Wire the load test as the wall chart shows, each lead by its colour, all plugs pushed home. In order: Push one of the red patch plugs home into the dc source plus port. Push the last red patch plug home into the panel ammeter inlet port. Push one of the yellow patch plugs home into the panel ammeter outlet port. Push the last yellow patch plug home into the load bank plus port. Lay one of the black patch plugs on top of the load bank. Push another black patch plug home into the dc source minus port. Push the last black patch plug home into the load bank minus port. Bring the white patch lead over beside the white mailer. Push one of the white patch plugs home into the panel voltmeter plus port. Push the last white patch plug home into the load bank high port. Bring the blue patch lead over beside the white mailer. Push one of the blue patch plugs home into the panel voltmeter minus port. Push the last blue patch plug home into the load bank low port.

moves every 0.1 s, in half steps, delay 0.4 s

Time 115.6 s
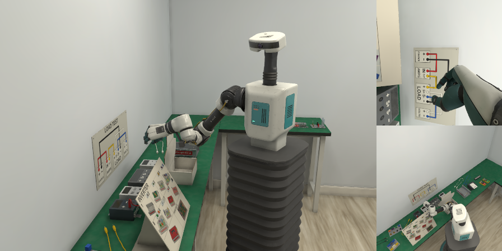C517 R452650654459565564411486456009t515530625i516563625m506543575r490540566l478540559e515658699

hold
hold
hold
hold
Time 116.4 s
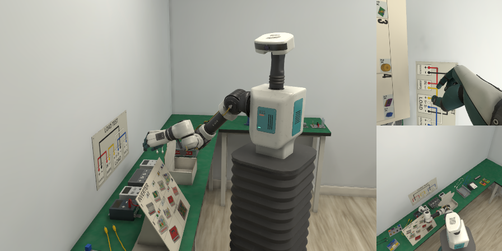C517 R453651635459565564411486457009t515530625i516563625m506543575r490540566l478540559e516655682

hold
hold
R519490522507508513500
R536486548516516525500
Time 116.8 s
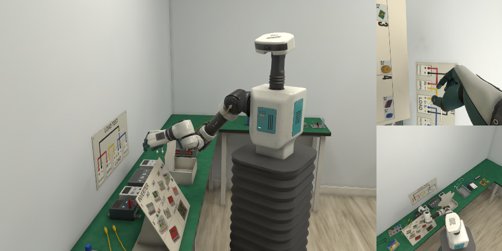C517 R453650634459565564411486457009t515530625i516563625m506543575r490540566l478540559e516656681

R558492572522522534500
R571506588525524537500
R577528590521522531500
R576548589516518522500
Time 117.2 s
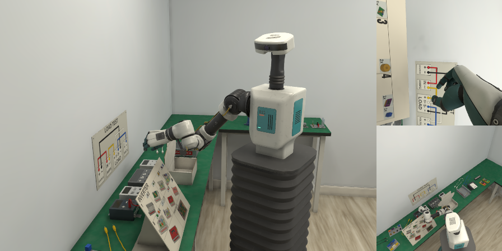C517 R454650636458563566411484458009t515530625i516563625m506543575r490540566l478540559e517656682

R566568581509512512500
R557584577508508503500
R537598566504502495500
R520608556499498489500
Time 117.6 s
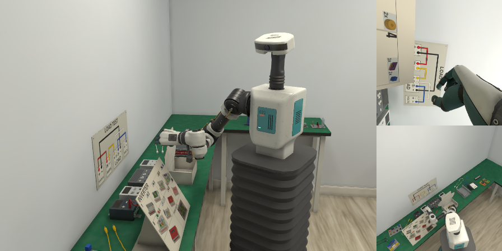C517 R465650651456544579411470467009t515530625i516563625m506543575r490540566l478540559e532653696

R502618547496492482500
R488620536496488479500
R472618524495486476500
R461618515495486474500
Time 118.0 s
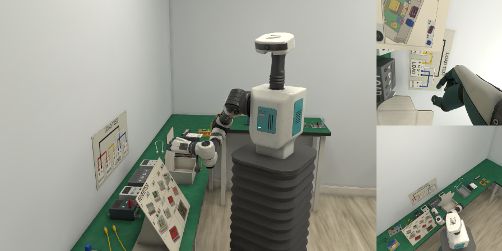C517 R478667670459536584411466471009t515530625i516563625m506543575r490540566l478540559e548644709

R448610508495484474500
R445598506495484474500
R448580508496486479500
R460558507498490483500
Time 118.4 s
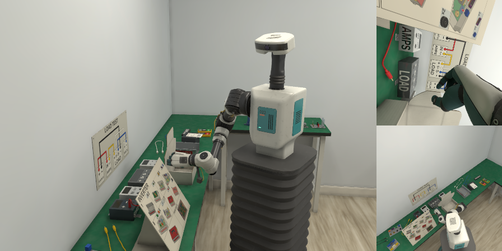C517 R476692679458543580409477465009t515530625i516563625m506543575r490540566l478540559e552641711

R476530505
hold
hold
hold
